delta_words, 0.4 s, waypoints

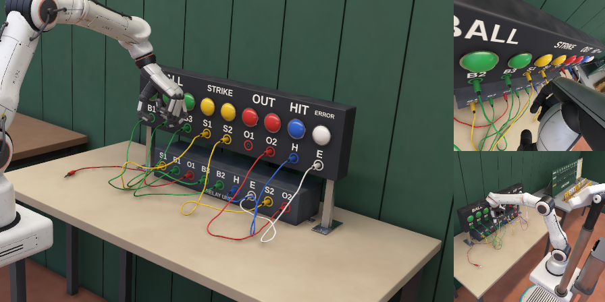R -178 523 1853, -19 98 -8, 98 19 -3, 24, tips 24 35 155, 24 99 156, 9 62 105, -14 57 94, -31 55 85. Base. Camera 755, 2 30 95, 100 -7 0

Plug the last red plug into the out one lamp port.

R left 71 down 7 away 3 tipnear 8 ccw 23 tipleft 12 open 1t500500500i500500500m500500500r500500499l500500500 B500500500
